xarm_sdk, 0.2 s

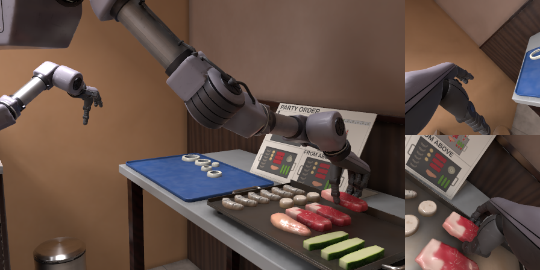R 455 -667 922, 0 1 -100, 85 -52 0, 41, tips 15 19 124, 23 75 125, 5 75 125, -12 43 56, -28 40 50. L 513 236 1088, 39 28 -88, -86 -23 -45, 96, tips 15 12 123, 26 -105 124, 5 -106 125, -16 -106 122, -40 -102 103. Base. Camera -604 -781 1261, 88 44 -17, 45 -89 0
right.set_servo_cartesian([455.3, -667.0, 921.6, 180.0, -0.4, 58.6])
right.set_gripper_position(364)
right.move_thumb(14.6, 18.9, 124.2)
right.move_index(23.0, 75.0, 125.3)
right.move_middle(5.0, 75.0, 125.2)
right.move_ring(-11.7, 42.6, 55.8)
right.move_little(-27.7, 40.0, 50.5)
left.set_servo_cartesian([513.3, 236.4, 1087.9, -152.7, 8.7, -70.7])
left.set_gripper_position(850)
left.move_thumb(15.0, 12.0, 123.1)
left.move_index(25.9, -105.4, 124.4)
left.move_middle(5.0, -106.2, 125.3)
left.move_ring(-16.1, -106.3, 121.7)
left.move_little(-39.7, -102.0, 103.2)
base.move(0.0, 0.0, 0.0)

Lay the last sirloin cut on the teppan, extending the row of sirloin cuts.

right.set_servo_cartesian([455.7, -668.0, 906.6, 180.0, 0.0, 58.3])
right.set_gripper_position(234)
right.move_thumb(15.7, 31.3, 122.2)
right.move_index(22.1, 69.1, 124.5)
right.move_middle(5.0, 70.0, 124.0)
right.move_ring(-11.5, 41.8, 56.5)
right.move_little(-27.3, 39.2, 51.0)
left.set_servo_cartesian([513.5, 236.4, 1087.9, -152.7, 8.7, -70.7])
base.move(0.1, -0.2, 0.0)
